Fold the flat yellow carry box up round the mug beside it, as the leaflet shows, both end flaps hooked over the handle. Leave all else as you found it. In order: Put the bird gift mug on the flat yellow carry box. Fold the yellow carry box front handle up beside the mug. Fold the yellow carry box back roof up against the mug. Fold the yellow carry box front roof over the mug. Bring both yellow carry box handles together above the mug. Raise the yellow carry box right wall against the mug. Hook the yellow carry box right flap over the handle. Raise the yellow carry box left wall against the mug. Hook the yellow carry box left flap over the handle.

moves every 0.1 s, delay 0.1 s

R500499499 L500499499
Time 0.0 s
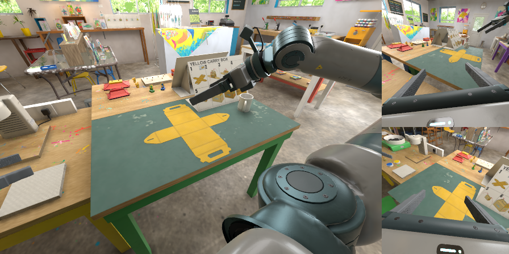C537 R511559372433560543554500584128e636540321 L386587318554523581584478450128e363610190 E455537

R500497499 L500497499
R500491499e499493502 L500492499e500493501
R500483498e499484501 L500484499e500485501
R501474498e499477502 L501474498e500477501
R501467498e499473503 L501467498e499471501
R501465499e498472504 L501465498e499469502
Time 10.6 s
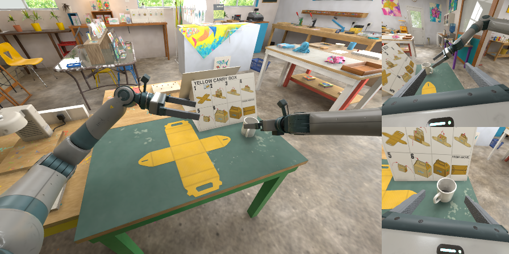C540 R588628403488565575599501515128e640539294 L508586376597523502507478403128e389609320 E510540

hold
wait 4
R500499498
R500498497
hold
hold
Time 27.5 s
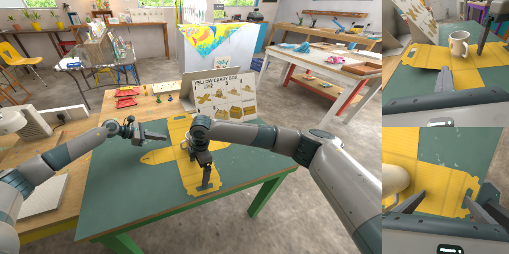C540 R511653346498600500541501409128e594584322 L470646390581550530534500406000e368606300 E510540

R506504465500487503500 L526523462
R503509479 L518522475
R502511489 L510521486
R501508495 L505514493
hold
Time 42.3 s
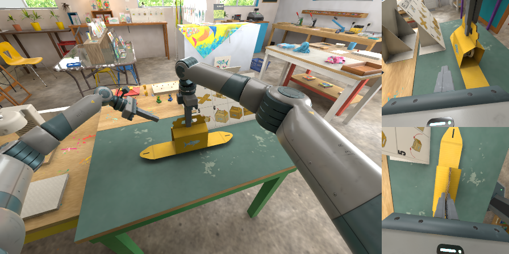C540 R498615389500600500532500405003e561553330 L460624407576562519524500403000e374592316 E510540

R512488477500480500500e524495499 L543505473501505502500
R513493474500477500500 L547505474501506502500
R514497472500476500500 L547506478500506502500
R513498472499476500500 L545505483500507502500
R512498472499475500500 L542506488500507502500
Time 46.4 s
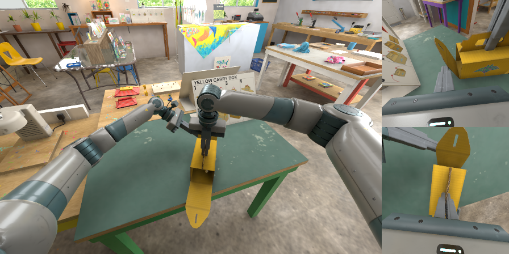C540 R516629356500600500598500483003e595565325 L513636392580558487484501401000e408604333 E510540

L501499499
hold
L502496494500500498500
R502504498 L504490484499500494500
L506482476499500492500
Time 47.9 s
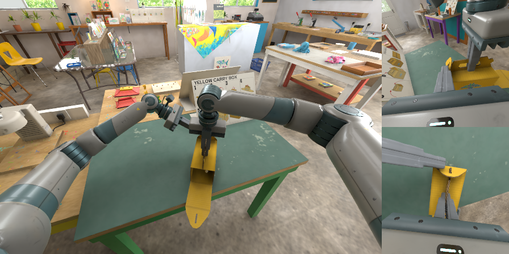C540 R516629356500600500599500483003e596565325 L516619378587548486484500401000e399604328 E510540

hold
hold
hold
hold
L493498509500501501500
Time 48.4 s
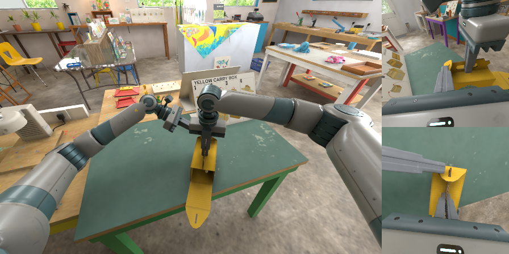C540 R516629356500600500599500483003e596565325 L516618377587547487484501401000e398604328 E510540

L482499519500501503500
L463504522501501506500
L449511514501500508500
L446517491501500509500
L452520468501500509500
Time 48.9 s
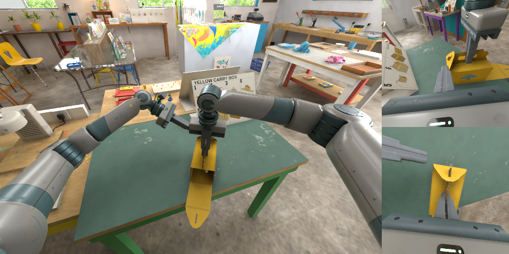C540 R516629356500600500599500483003e596565325 L502620382583553486484500401000e392601327 E510540

L464521449501500508500
L475520437501500507500
L481520432501500506500
L484519429501501505500e460495463
L484519429501501505500
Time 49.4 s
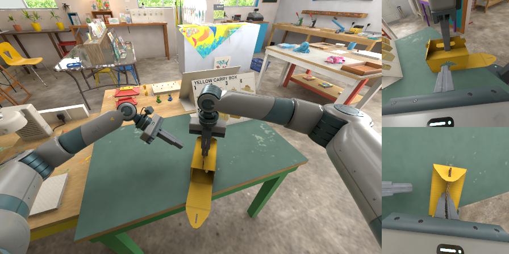C540 R516629356500600500599500483003e596565325 L491629359578562488484501401000e374600313 E510540

R501502499 L484519428500501505500
R501495499 L485519428500501505500
R501487499 L487520429500501505500
R501476499 L492525431500501505500
R501468499 L499531435500501505500
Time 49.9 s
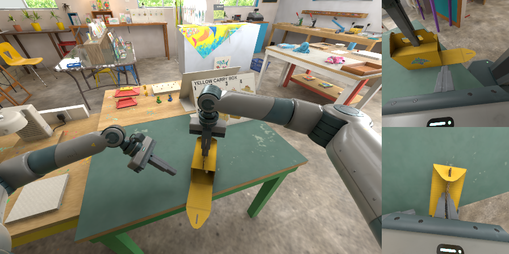C540 R517628356500600499599500484003e596564325 L485638331573567488484500401000e361597298 E510540

R501468498 L508537444500500504500
R501473498 L515539456501500504500
R501482499 L515529473
L510516486
hold
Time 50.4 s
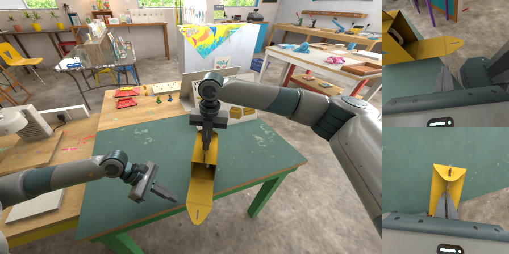C540 R517619356500600500599500484003e596559325 L489651315570570489484500401000e362604294 E510540

hold
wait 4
L500500500
hold
hold
hold
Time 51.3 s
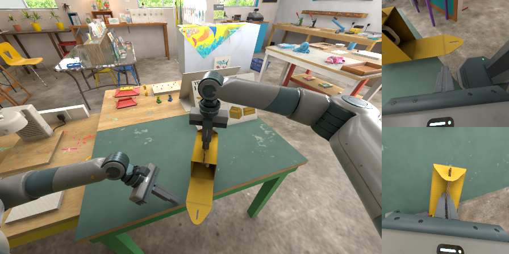C540 R517619356500600500599500484003e596559325 L489652315570571489484500401000e362604294 E510540

L512501497
R501499499 L523503495
R501506499 L532504493
R501515499 L531504494
R501524498 L522503495
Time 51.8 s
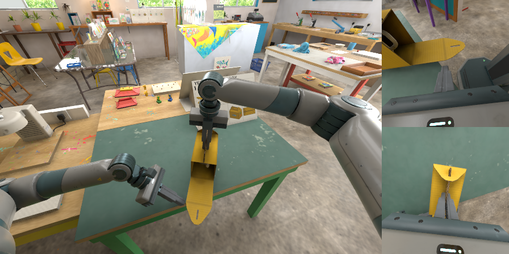C540 R517621356500600500599500484003e596560325 L496653314570571489484500401000e368611297 E510540

R500528498e501515499 L513499498
R500527498 L506488504500500500500e505496511
R499522499 L504475511499500498500
R500514499 L506463522499500494500
R501508499 L509458532498500489500
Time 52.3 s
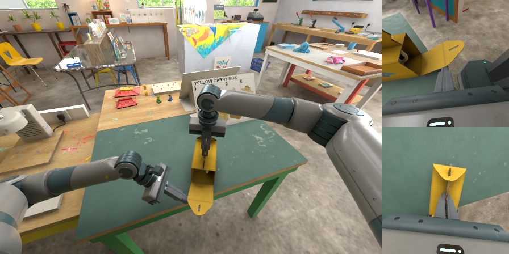C540 R516630356500600500599500485003e596564325 L500648317571569488484500401000e371610301 E510540

L514458540497500483500
L518462543497500481500
L520463538498500483500
L519464531499500488500
L515464521
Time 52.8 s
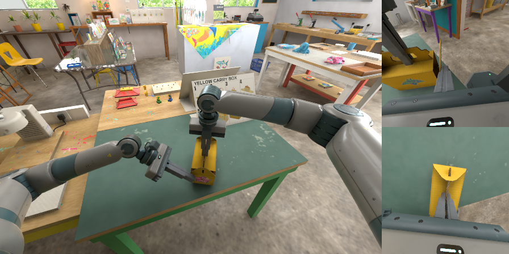C540 R516630357500600500599500485003e596564325 L506631333585551485483500401000e373609306 E510540

L510466514
L507470510500499498500
L505474509499499498500
L505480511500499497500
L504486512
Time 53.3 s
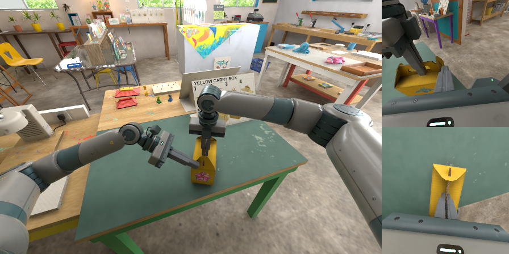C540 R516630357500600500599500484003e596565325 L509621337586549486484500401000e376607311 E510540

L504491511500500498500
L503494510
L503495508
hold
L502498504
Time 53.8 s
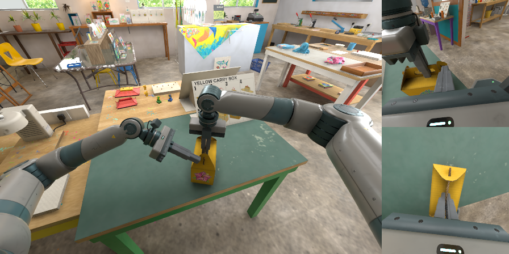C540 R516630357500600500599500484003e596565325 L509619340587548484483499402000e378607312 E510540

L502499503501499499500
hold
hold
hold
R501503498 L492497494501499501500
R501500498 L480494487501499503540
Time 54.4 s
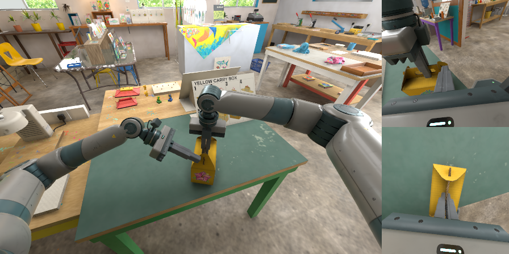C540 R516630357500600500599500484003e596565325 L510619340587547485483499401000e378607312 E510540

L462488485502499506540
R501500498500500500510 L448482487502500509540
R501499498500500500509 L440476494502500510540
R501497498499500500520 L437473499502500511533
R501492498 L436473502502501511500
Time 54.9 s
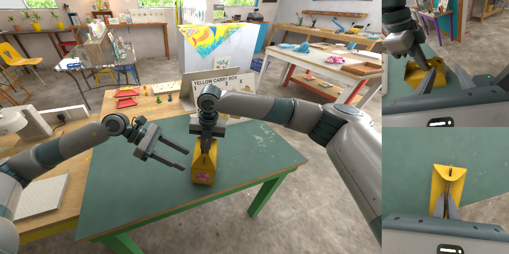C540 R516630356500600500599500484012e596564325 L493613336582555487484500401079e364594304 E510540

R501484498 L438473503502501511500e470457480
R501470498 L447476503501501510500
R502457498501500500500 L458480502501500508500
R503444497502500500500 L474488501
R504438495505500499540
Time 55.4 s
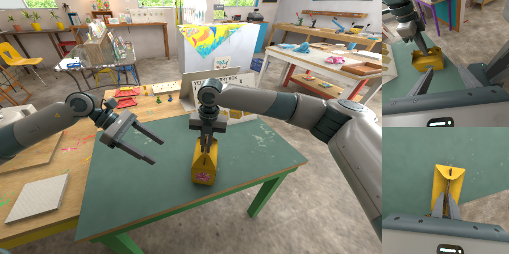C540 R517620356500600500599500484026e596558325 L471604338574566488484500401079e354580297 E510540

R508448489511500498540
R512463483517500497524
R515478479522500496500
R516484477524500496500
R516487476525500496500
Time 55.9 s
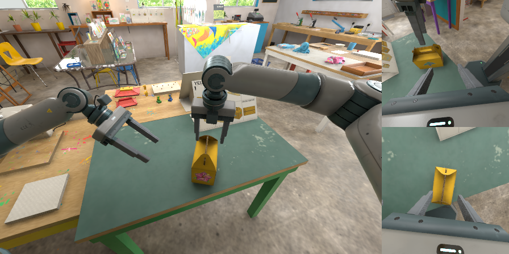C540 R520603351503598520599500484080e602546322 L469603338574567488484500401079e354579296 E510540

R515488476524500496500e510480493
R513489479520500496500e505479495
R510490484516500497500e502479496
R507494490e500485497
R504497494
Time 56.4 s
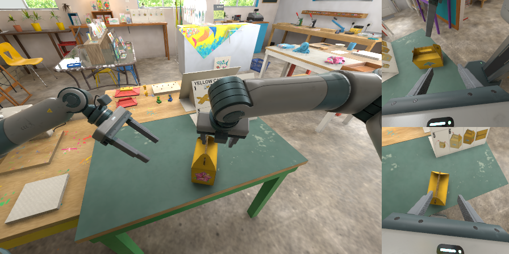C540 R525599344507588547599500484080e604539320 L469603338574567488484500401079e354580296 E510540

hold
hold
hold
hold
hold
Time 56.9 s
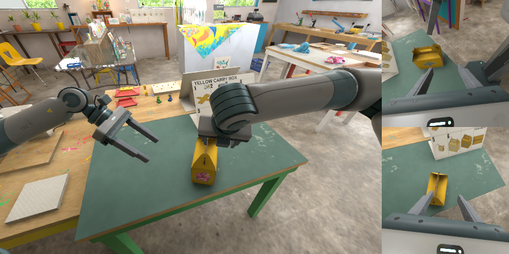C540 R526599343508587549599500484080e604537320 L469603338574567488484500401079e354579296 E510540

hold
hold
hold
hold
hold
